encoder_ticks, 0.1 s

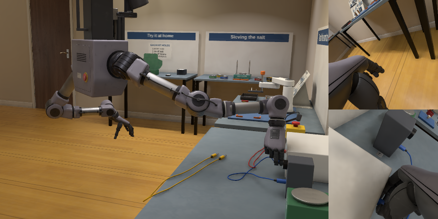R joints 47 45 38 12 -98 110, 446 -736 831, 31 16 -94, -76 -55 -35, 9, tips 13 33 124, 21 59 125, 5 56 125, -12 43 56, -28 40 51. L joints -36 22 128 8 -54 16, 298 334 688, 0 0 -100, -100 1 0, 96, tips 15 12 123, 26 -105 124, 5 -106 125, -16 -106 122, -40 -102 103. Torso joints 356. Base. Camera -666 -1586 1301, 54 82 -20, 84 -55 2
2586,2556,2483,2182,937,3299,9,13,33,124,21,59,125,5,56,125,-12,43,56,-28,40,51,1638,2300,3503,2142,1436,2230,96,15,12,123,26,-105,124,5,-106,125,-16,-106,122,-40,-102,103,356,0,0,2048

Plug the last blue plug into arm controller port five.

2577,2558,2495,2189,936,3302,10,13,33,124,21,59,125,5,56,125,-12,41,56,-27,40,51,1639,2298,3503,2142,1435,2229,96,15,12,123,26,-105,124,5,-106,125,-16,-106,122,-40,-102,103,356,0,0,2048
